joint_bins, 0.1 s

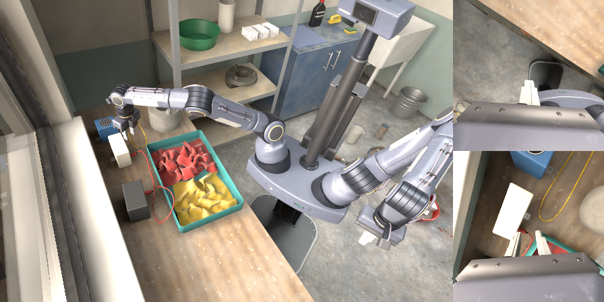R joints 29 48 -59 49 32 75 14, 390 -697 140, 0 -8 -100, -99 -10 0, 30. L joints -12 -5 -7 108 -21 80 9, 337 276 286, 0 0 -100, 0 -100 0, 0. Torso joints 521. Base. Camera 896 94 1042, -58 -33 -75, -58 81 8

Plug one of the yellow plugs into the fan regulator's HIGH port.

128 128 128 128 128 128 128 70 128 128 128 128 128 128 128 0 128 121 115 128
